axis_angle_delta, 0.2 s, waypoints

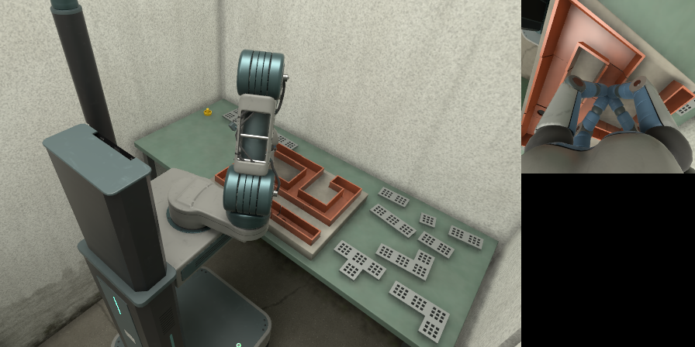R 372 14 90, 0 2 -100, 97 -24 0, 5, tips 0 -13 152, 10 0 151, 0 11 151, -9 0 151. Base. Camera -384 -527 857, 61 43 -66, 62 -78 6

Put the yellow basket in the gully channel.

position: 4.7 10.4 0.0; rotation: 0.08 -0.04 1.00 13.2; gripper: 1.9; thumb: 0.0 -0.6 0.3; index: 0.5 0.0 0.3; middle: 0.0 0.4 0.3; ring: -0.5 0.0 0.3
base: 0.0 0.0 0.0
